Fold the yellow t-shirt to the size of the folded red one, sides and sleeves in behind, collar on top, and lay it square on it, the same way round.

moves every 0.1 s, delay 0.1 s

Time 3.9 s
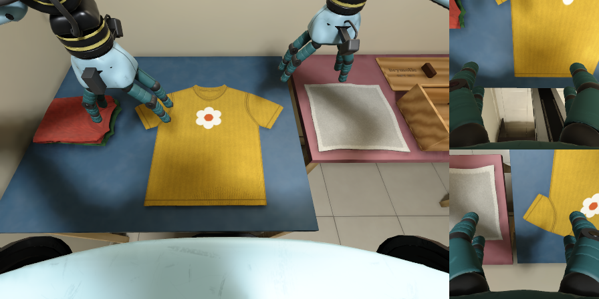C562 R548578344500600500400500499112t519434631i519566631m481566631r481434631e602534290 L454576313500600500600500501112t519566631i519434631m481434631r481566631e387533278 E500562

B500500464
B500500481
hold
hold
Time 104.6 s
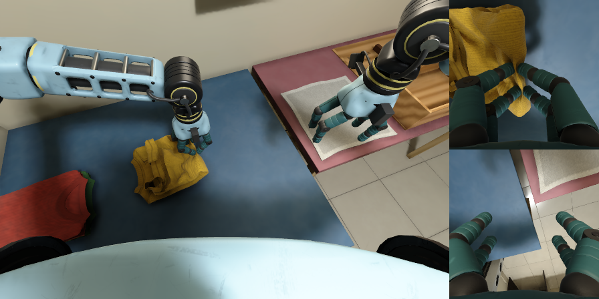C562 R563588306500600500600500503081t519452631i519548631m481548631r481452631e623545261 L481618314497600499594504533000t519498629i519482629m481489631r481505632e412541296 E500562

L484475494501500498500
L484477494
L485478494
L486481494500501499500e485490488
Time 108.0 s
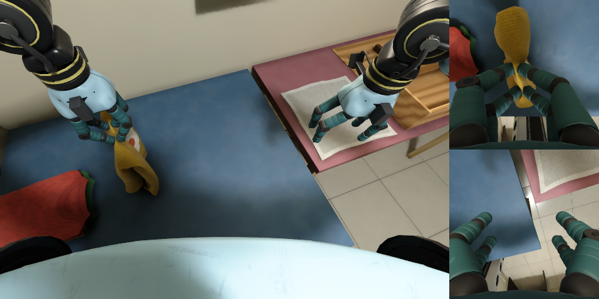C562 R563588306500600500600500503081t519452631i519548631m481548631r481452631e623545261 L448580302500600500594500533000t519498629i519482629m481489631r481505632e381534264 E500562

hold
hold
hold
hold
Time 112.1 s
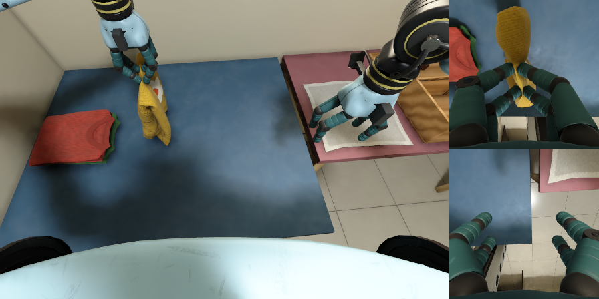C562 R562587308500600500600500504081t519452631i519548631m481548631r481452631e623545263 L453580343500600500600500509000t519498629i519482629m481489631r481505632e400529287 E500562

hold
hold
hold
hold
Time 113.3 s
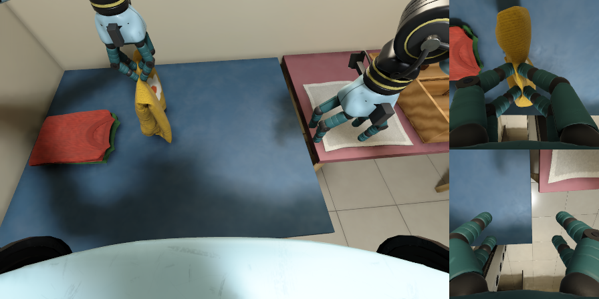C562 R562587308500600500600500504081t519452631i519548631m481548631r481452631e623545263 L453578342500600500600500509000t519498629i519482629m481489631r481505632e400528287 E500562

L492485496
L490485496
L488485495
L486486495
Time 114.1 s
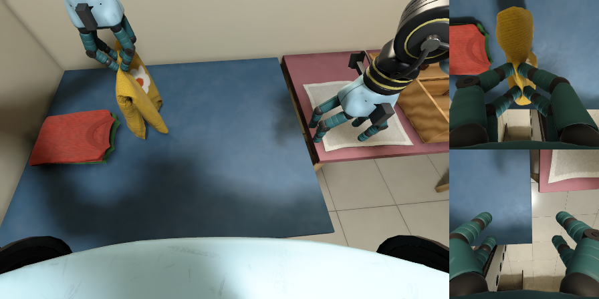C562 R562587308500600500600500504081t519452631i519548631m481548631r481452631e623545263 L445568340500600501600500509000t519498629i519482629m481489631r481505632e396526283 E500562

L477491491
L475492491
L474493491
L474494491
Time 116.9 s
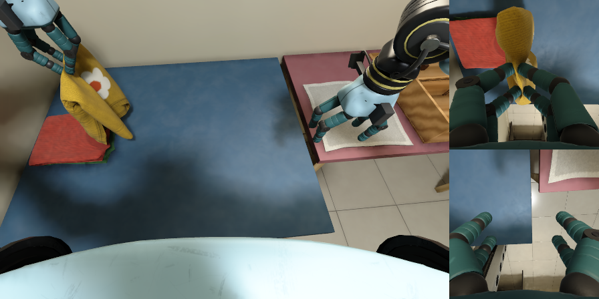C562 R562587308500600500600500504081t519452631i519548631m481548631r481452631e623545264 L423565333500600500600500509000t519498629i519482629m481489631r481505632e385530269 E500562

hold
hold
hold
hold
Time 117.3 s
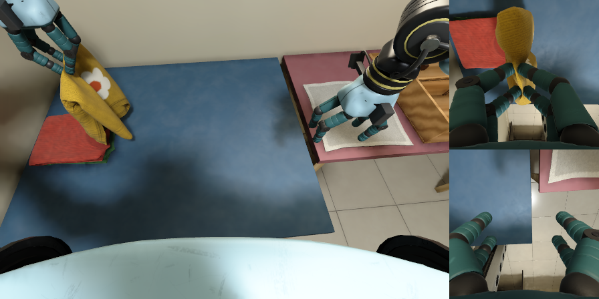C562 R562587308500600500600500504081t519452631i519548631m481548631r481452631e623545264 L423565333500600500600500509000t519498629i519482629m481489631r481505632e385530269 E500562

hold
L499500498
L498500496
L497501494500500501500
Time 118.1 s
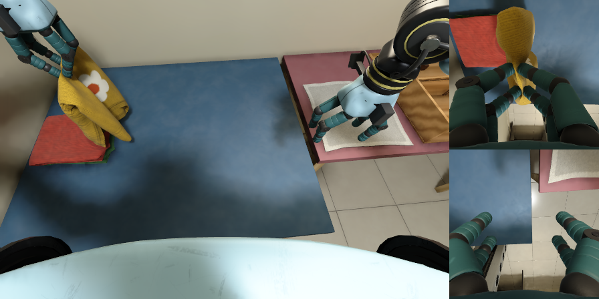C562 R562587308500600500600500504081t519452631i519548631m481548631r481452631e623545264 L422565331499600500600501509000t519498629i519482629m481489631r481505632e384531268 E500562

L492505493
L491507493500500502500
L490508493500500502500
L489510493
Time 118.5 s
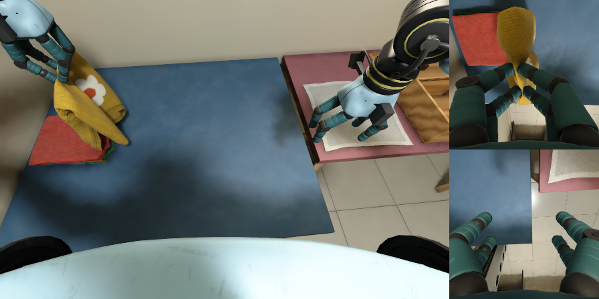C562 R562587308500600500600500504081t519452631i519548631m481548631r481452631e623545264 L419567329497600500600503509000t519498629i519482629m481489631r481505632e382532266 E500562

L487511493500500502500
L485513494500500502500
L484514495500500502500
L482515496500500502500
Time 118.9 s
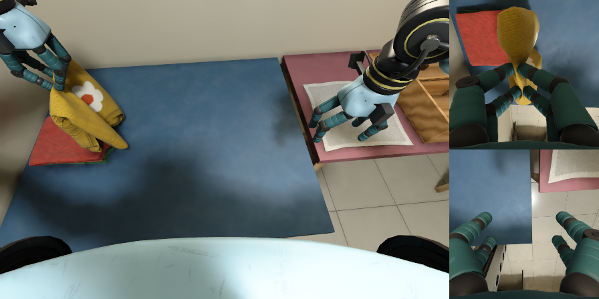C562 R562587308500600500600500504081t519452631i519548631m481548631r481452631e623545264 L415571328495600500599505509000t519498629i519482629m481489631r481505632e381534263 E500562

L481517496500500502500
L480518496500500502500
L479519497500500502500
L478520497500500502500
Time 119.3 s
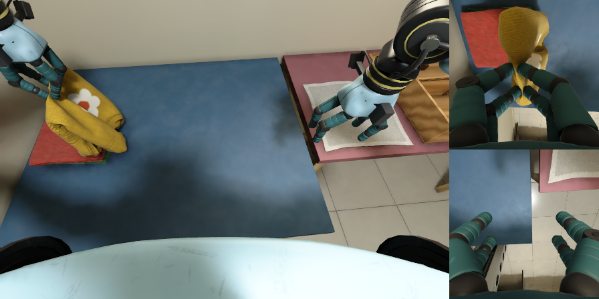C562 R562587308500600500600500504081t519452631i519548631m481548631r481452631e623545264 L410576327494600500599507509000t519498629i519482629m481489631r481505632e379536260 E500562

L477521498500500503500
L477521498
L477521498500500502500
L477520498500500502500
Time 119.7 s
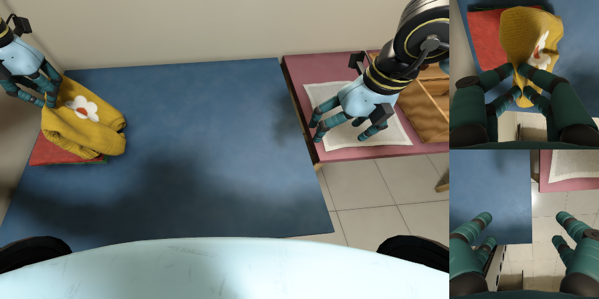C562 R562587308500600500600500504081t519452631i519548631m481548631r481452631e623545264 L402583327491600499599509509000t519498629i519482629m481489631r481505632e377539257 E500562

L478520498
L479519499500500502500
L480518499
L481517499
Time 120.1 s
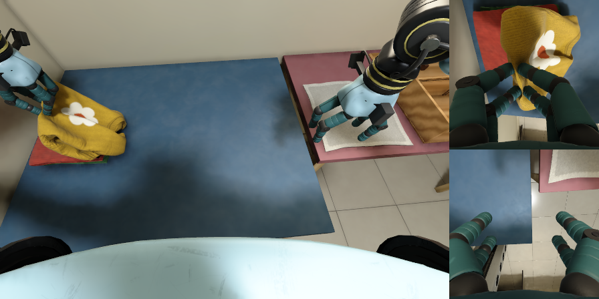C562 R562587308500600500600500504081t519452631i519548631m481548631r481452631e623545264 L395589326490599499599511509000t519498629i519482629m481489631r481505632e376541255 E500562

L484514499500500501500
L489510499
hold
hold
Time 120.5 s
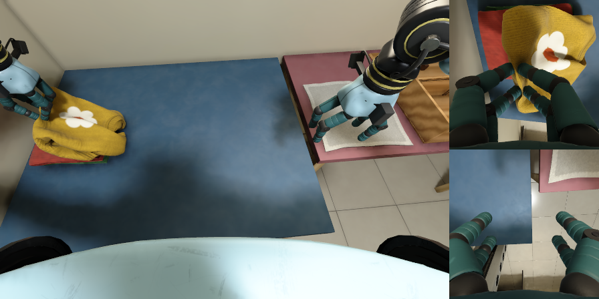C562 R562587308500600500600500504081t519452631i519548631m481548631r481452631e623545264 L390594326489599499599511509000t519498629i519482629m481489631r481505632e376542253 E500562

hold
hold
L497502499500500501500
L493504499
L489507498500500502500
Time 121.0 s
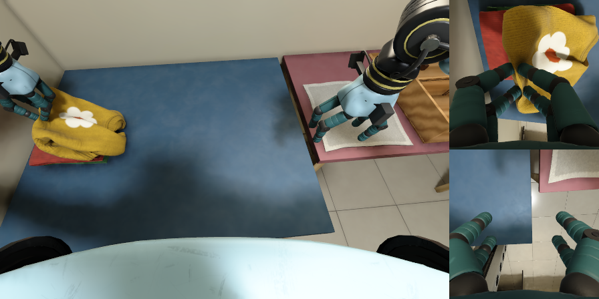C562 R562587308500600500600500504081t519452631i519548631m481548631r481452631e623545264 L389594326488599499599512509000t519498629i519482629m481489631r481505632e376543253 E500562

L486508498
L485510498500500502500
L483511499500500502500
L482512499500500503500
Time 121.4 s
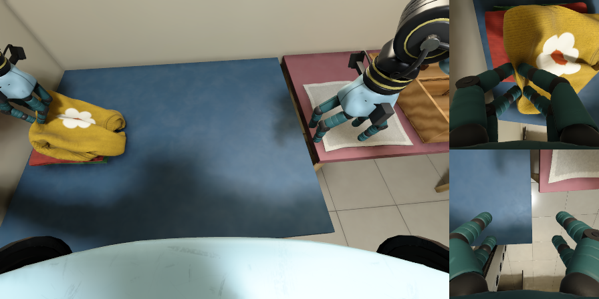C562 R562587308500600500600500504081t519452631i519548631m481548631r481452631e623545264 L385597326487599498599514509000t519498629i519482629m481489631r481505631e376543252 E500562

L481513498
L481514498501500503500
L480515498501500503500
L481515498500500503500
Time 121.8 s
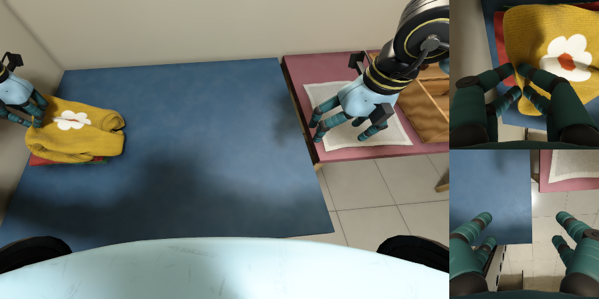C562 R562587308500600500600500504081t519452631i519548631m481548631r481452631e623545264 L380601326484599498598516509000t519498629i519482629m481489631r481505631e375544251 E500562

L481515498500500503500
L482515498500500503500
L483515499500500503500
L484515498500500503500
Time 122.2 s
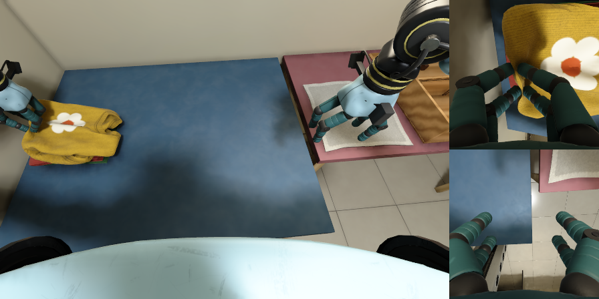C562 R562587308500600500600500504081t519452631i519548631m481548631r481452631e623545264 L373607326481598498598519509000t519498629i519482629m481489631r481505631e375545251 E500562

L486514499500500503500
Re500501501 L488513499500500503500e501498502
L489511499
L491510499500500502500
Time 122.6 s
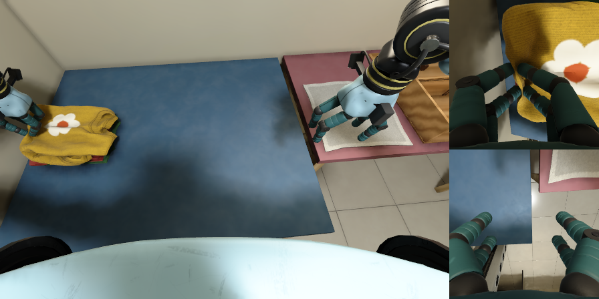C562 R562587308500600500600500504081t519452631i519548631m481548631r481452631e623545264 L368611326478598498597522509000t519498629i519482629m481489631r481505631e375546251 E500562

L492509498500500502500
hold
L497503499
hold
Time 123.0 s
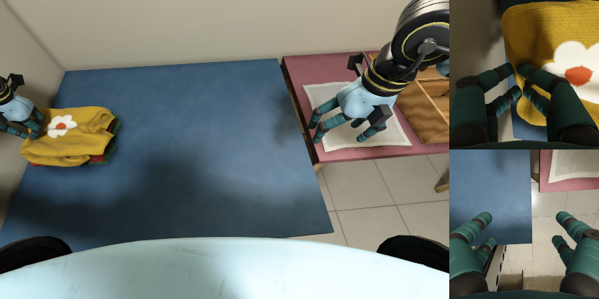C562 R562588308500600500600500504081t519452631i519548631m481548631r481452631e623546264 L366615325477597498597523509000t519498629i519482630m481489631r481505631e376546251 E500562

hold
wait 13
L501501498
L501503498
L500504498
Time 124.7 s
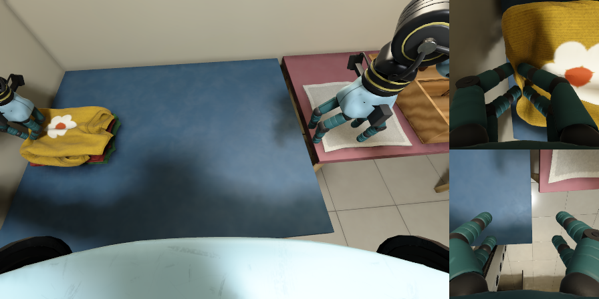C562 R562588308500600500600500504081t519452631i519548631m481548631r481452631e623546264 L366615325477597498597524509000t519498629i519482630m481489631r481505631e376546252 E500562

L500504498
L500503499
hold
hold
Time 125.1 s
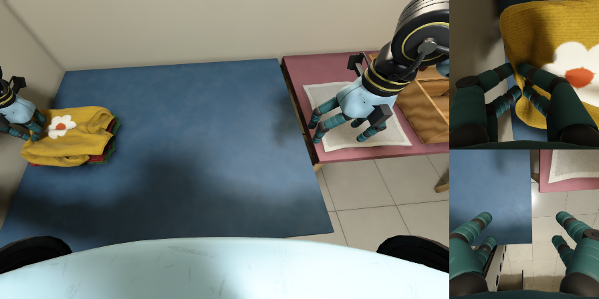C562 R562588308500600500600500504081t519452631i519548631m481548631r481452631e623546264 L366617325477597498597524509000t519498629i519482630m481489631r481505631e376546252 E500562

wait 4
Lt500474479r500458460
L500499499t500481485i500537478m500539471r500465470
L499499499t500500496i500520492m500518489r500487489
L499498498t500518502i500503501m500496499r500510499
L499498499t500521503i500498502m500490500r500515500
L499498499t500520503i500494503m500488501r500516501
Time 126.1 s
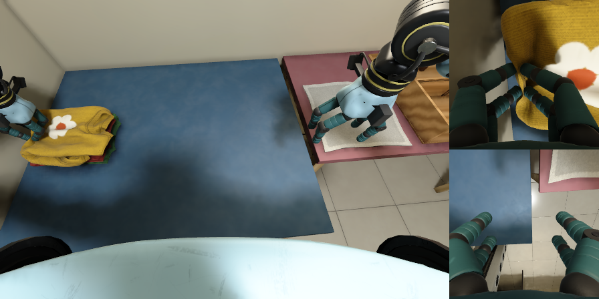C562 R562588308500600500600500504081t519452631i519548631m481548631r481452631e623546264 L365617325477597498597524509002t519504629i519486629m481490630r481507630e376546252 E500562

L499498499t500510501i500494502m500491501r500510501
L499498499t500502500m500497500r500504500
L499495499i500499500r500499500
L500492499500500499500t500498500r500499500
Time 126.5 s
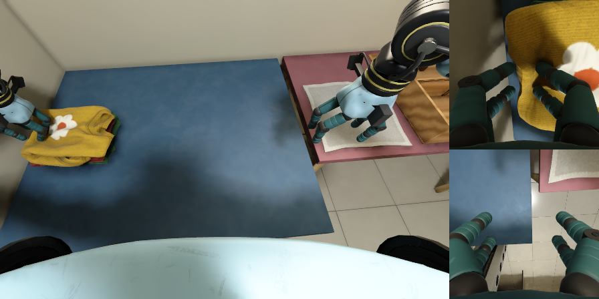C562 R562588308500600500600500504081t519452631i519548631m481548631r481452631e623546264 L365616325477597498597524509025t519522631i519480631m481480631r481521631e376546251 E500562

L501489499501500498500
L502486499501500497500
L503484500501500496500
L504481501500500496500
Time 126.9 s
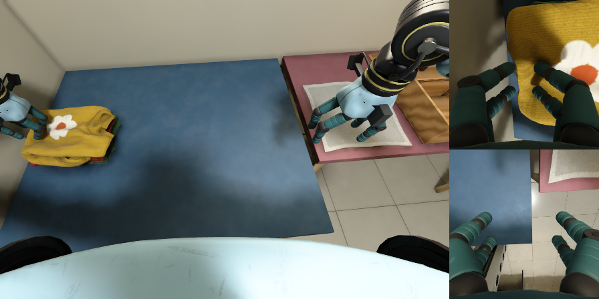C562 R562588308500600500600500504081t519452631i519548631m481548631r481452631e623546264 L365614325478598498597522509023t519520631i519480631m481480631r481520631e375546251 E500562

L506480502500500496500
L508479503500500496500
L510478503500500495500
L513477504501500495500
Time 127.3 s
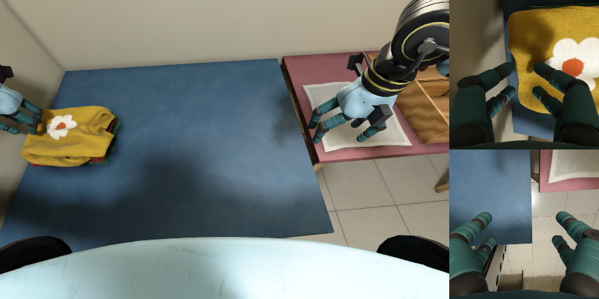C562 R562588308500600500600500504081t519452631i519548631m481548631r481452631e623546264 L366608326482598498598518509023t519520631i519480631m481480631r481520631e375545250 E500562

L515476505501500495500
L518475506501500495500
L521475507500500495500
L523475508500500495500
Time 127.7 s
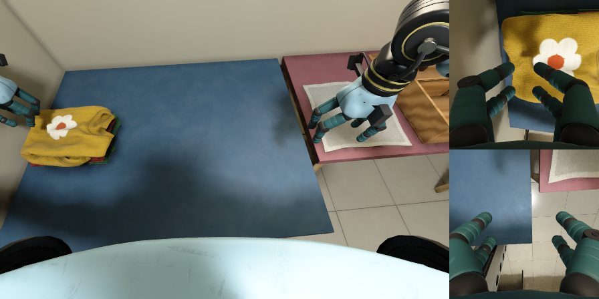C562 R562588308500600500600500504081t519452631i519548631m481548631r481452631e623546264 L370602327487599499599513509023t519520631i519480631m481480631r481520631e375544251 E500562

L524476508500500495500
L525477509500500495500
L526478509500500495500e505491512
L526479509500500495500e505490512
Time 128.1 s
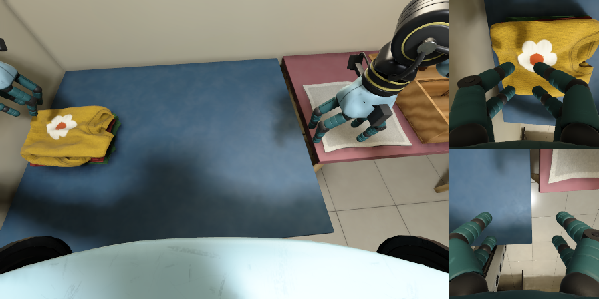C562 R562588308500600500600500504081t519452631i519548631m481548631r481452631e623546264 L378594330493600499599507509023t519520631i519480631m481480631r481520631e376543254 E500562

L526481509500500496500
L525482508501500496500
L523484507
L520487506500500497500
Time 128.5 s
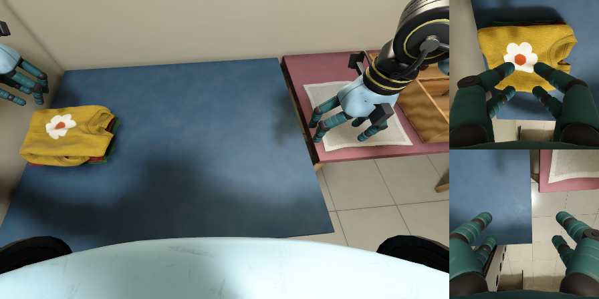C562 R562587308500600500600500504081t519452631i519548631m481548631r481452631e623546264 L385588333497600500600503509023t519520631i519480631m481480631r481520631e378539258 E500562

L514491504500500498500
hold
L504497501
hold
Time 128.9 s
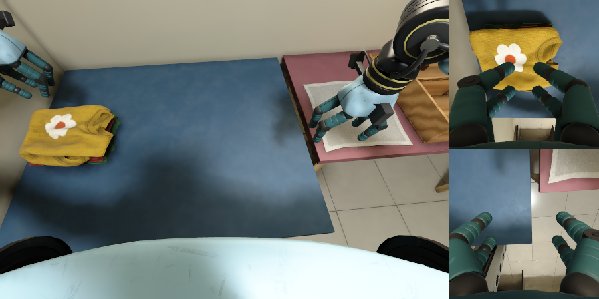C562 R562587308500600500600500504081t519452631i519548631m481548631r481452631e623546264 L391584335500600500600500509023t519520631i519480631m481480631r481520631e379538260 E500562

hold
hold
L504501497500497500500t500495500i500506500m500504500r500495500
L508502495500493500500
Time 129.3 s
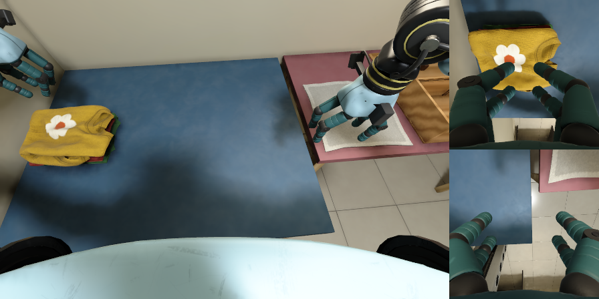C562 R562587308500600500600500504081t519452631i519548631m481548631r481452631e623546264 L391583336500600500600500509023t519520631i519480631m481480631r481520631e379538260 E500562

L512503493500490500500t500495500i500506500m500504500
L514504492500487500500t500495500i500506500m500504500r500495500
L515505492500486500500t500495500i500505500m500504500r500495500
L516505492500484500500m500504500r500495500
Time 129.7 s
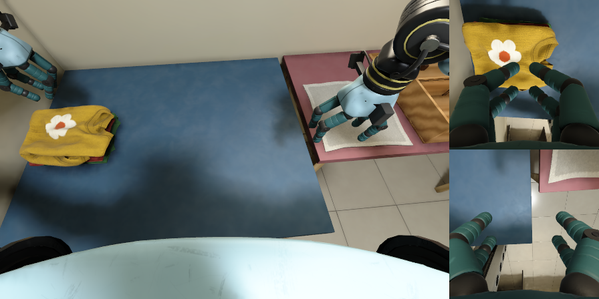C562 R562587308500600500600500504081t519452631i519548631m481548631r481452631e623546264 L395585334500600500598500520009t519513631i519487631m481485631r481514631e378538260 E500562

L517506491500482500500m500504500
L518507491500481500500t500497499i500504498m500503499r500497499
L519508490500480500500t500499500i500500499m500503500r500499500
L519509490500479500500
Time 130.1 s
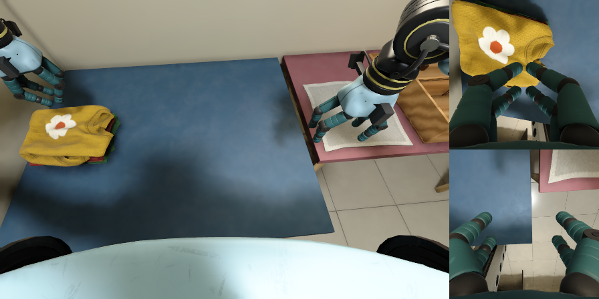C562 R562587308500600500600500504081t519452631i519548631m481548631r481452631e623546264 L400587332500600500593500538002t519509631i519491631m481489631r481510631e378539258 E500562

L519509490500478499500i500499501
L518510490500477499500t500501500
L518511490500477499500
L517512490500476500500
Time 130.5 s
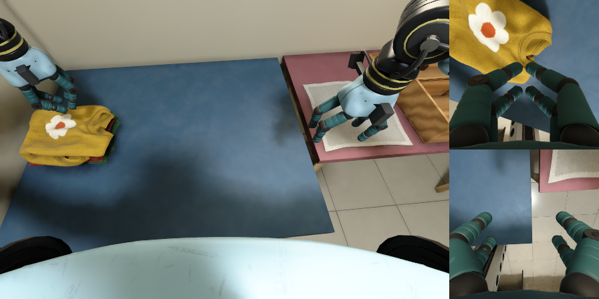C562 R562587308500600500600500504081t519452631i519548631m481548631r481452631e623546264 L405590329500600500581500559003t519510631i519490631m481490631r481510631e377540258 E500562

L517512491500476500500
L516513491500475500500
L515513492500475500500
L513514492500475500500
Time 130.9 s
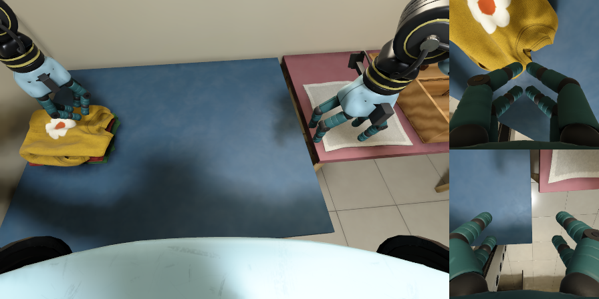C562 R562587308500600500600500504081t519452631i519548631m481548631r481452631e623546264 L411594326500600500563500578004t519510631i519490631m481490631r481510631e377541257 E500562

L512514493500476500500e500500500
L511514493500476500500e500499500
L510514494500477500500
L509514494500478499500
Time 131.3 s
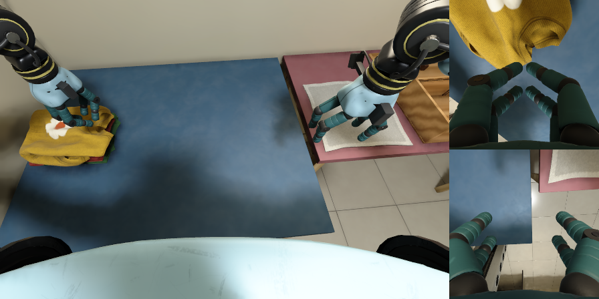C562 R562587308500600500600500504081t519452631i519548631m481548631r481452631e623546264 L414599324500600500541500591004t519510631i519490631m481490631r481510631e377541257 E500562

L508514495500479499500
L507514495500479500500
L506514496500480500500
L505513496500482500500
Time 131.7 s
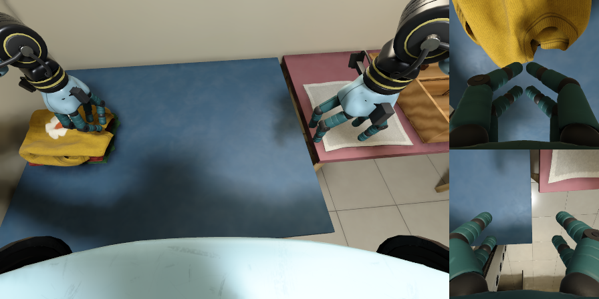C562 R562587308500600500600500504081t519452631i519548631m481548631r481452631e623546264 L417603323500600500518500598004t519510631i519490631m481490631r481510631e377542257 E500562

L504512497500483500500
L503511497500485500500
L502510497501486500500
L502509498501488500500
